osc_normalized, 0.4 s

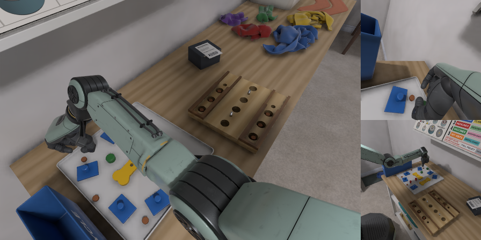R 811 135 55, 0 0 -100, 70 71 0, 15, tips 22 32 129, 23 78 131, 8 52 89, -13 49 79. Base. Camera 362 101 573, 47 -42 -78, -69 -72 -3

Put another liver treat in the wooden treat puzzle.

[-0.003, 0.007, -0.243, 0.000, 0.000, 0.000, 0.80, 0.000, 0.008, -0.003, 0.003, -0.006, -0.002, 0.000, 0.000, 0.000, 0.000, 0.000, 0.000, 0.000, 0.000, 0.000]
